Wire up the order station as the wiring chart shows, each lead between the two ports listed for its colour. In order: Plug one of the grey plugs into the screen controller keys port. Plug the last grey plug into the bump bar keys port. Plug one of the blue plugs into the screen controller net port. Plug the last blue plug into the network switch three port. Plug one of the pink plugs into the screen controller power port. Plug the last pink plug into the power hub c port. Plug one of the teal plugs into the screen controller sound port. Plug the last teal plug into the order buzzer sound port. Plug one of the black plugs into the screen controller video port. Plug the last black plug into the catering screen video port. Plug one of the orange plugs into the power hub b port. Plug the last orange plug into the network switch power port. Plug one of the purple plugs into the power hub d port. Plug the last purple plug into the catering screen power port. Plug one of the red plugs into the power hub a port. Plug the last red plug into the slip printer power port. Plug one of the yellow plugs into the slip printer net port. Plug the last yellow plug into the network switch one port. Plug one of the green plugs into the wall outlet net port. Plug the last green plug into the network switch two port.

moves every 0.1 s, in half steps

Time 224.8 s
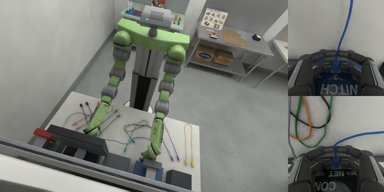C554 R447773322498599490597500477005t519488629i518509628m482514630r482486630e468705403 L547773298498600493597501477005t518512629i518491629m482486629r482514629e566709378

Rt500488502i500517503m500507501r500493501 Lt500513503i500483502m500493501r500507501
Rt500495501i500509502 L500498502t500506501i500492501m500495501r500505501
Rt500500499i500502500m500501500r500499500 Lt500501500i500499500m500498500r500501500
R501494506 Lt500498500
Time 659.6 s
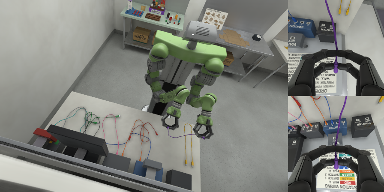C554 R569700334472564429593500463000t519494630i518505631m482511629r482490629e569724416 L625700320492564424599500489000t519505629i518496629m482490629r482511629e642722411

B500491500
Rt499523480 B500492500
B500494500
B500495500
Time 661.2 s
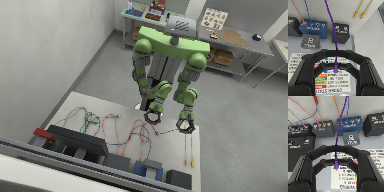C554 R543700341472564429593500463000t519494631i518505632m482511629r482490629e541724423 L598700327493564424600500490000t519505629i518496629m482490629r482511629e615722418

B500499501
hold
B500496500
B500495499
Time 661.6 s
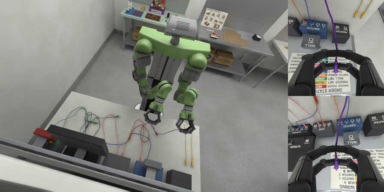C554 R541700341472564429593500463000t519494631i518505632m482511629r482490629e541724423 L596699327493564424600500490000t519505629i518496629m482490629r482511629e614722418

B500495500
B500495500
B500495500
B500494500
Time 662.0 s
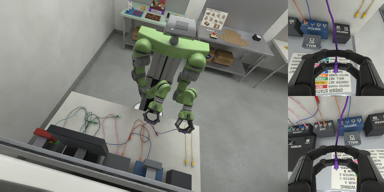C554 R540700341472564429593500463000t519494631i518505632m482511629r482490629e538724424 L595700328492564424600500490000t519505629i518496629m482490629r482511629e612722418

B500494500
B500493500
B500492500
B500492500
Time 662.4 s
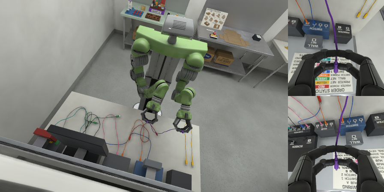C554 R536700342472564429593500463000t519494631i518505632m482511629r482490629e536724424 L592700329492564424600500490000t519505629i518496629m482490629r482511629e609722419

B500492500
L500498502 B500491500
B500490500
B500490500
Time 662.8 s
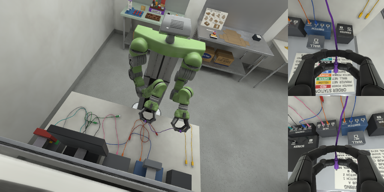C554 R532700343472564429593500463000t519494631i518505632m482511629r482490629e532724425 L588700329492564424600500490000t519505629i518496629m482490629r482511629e605722420

B500490500
B500490500
B500490500
B500489500
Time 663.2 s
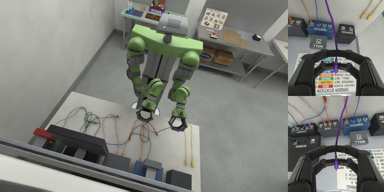C554 R528700344472564429593500463000t519494631i518505632m482511629r482490629e528724426 L584700330492564424600500490000t519505629i518496629m482490629r482511629e601722421

B500489500
B500489500
B500489500
B500489500
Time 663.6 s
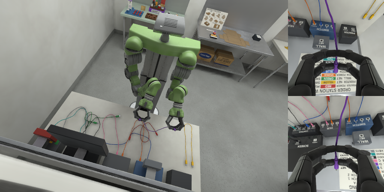C554 R524700345472564429593500463000t519494631i518505632m482511629r482490629e523724427 L579700332492564424600500490000t519505629i518496629m482490629r482511629e597722422

B500489500
B500489499
B500488499
B500488500
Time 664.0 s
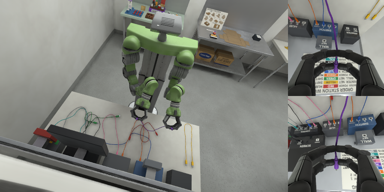C554 R519700347471564429593500463000t519494631i518505632m482511629r482490629e519724429 L574700333492564424599500490000t519505629i518496629m482490629r482511629e592722423

B500489501
B500489500
B500489500
B500490500
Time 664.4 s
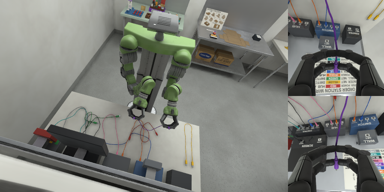C554 R514700348472564429593500463000t519494631i518505632m482511629r482490629e514724430 L570700334492564424600500490000t519505629i518496629m482490629r482511629e587722424

B500490500
B500490500
B500490500
B500491500
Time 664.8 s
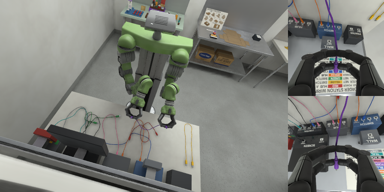C554 R510700349472564429593500463000t519494631i518505632m482511629r482490629e510724431 L566700335492564424600500490000t519505629i518496629m482490629r482511629e583722425

B500491500
B500492500
B500492500
B500493500
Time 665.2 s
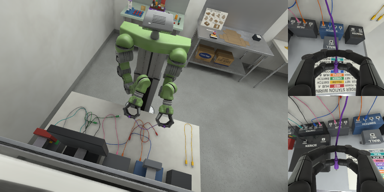C554 R507700350472564429593500463000t519494631i518505632m482511629r482490629e506724432 L563700336492564424600500490000t519505629i518496629m482490629r482511629e580722426

B500493500
B500494500
B500494500
B500494500
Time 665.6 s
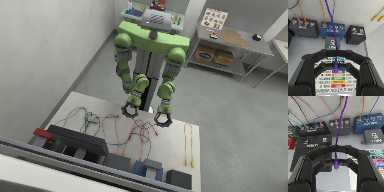C554 R504700350472564429593500463000t519494631i518505632m482511629r482490629e504724432 L560700336492564424600500490000t519505629i518496629m482490629r482511629e577722427

B500495500
B500496500
B500497500
B500497500
